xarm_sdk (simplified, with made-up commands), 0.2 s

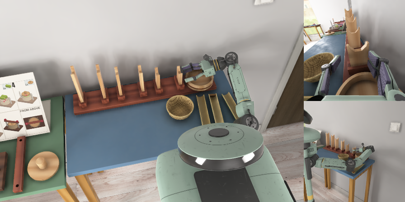R 806 -97 111, 8 95 -29, 99 -11 -11, 75. Base. Camera -281 249 1341, 61 -8 -79, -19 -98 -5
arm.set_servo_cartesian([805.8, -97.4, 111.4, -159.7, -71.8, 64.1])
arm.set_gripper_position(530)
base.move(0.0, 0.0, 0.0)

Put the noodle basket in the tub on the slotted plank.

arm.set_servo_cartesian([777.6, -97.9, 114.4, -150.1, -60.1, 44.7])
base.move(-0.1, 0.0, 0.0)
